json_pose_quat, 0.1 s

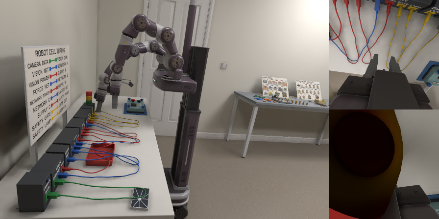R 513 67 847, 17 0 -99, 0 -100 0, 11. L 391 264 949, -1 0 -100, 1 -100 0, 35. Base. Camera 306 1473 1322, -17 -94 -29, -98 14 12
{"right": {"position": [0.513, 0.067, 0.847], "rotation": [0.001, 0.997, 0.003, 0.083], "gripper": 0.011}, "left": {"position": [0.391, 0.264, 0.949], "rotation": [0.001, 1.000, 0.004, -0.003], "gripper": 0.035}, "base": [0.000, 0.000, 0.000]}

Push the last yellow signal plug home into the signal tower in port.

{"right": {"position": [0.517, 0.066, 0.847], "rotation": [0.001, 0.996, 0.002, 0.085], "gripper": 0.000}}
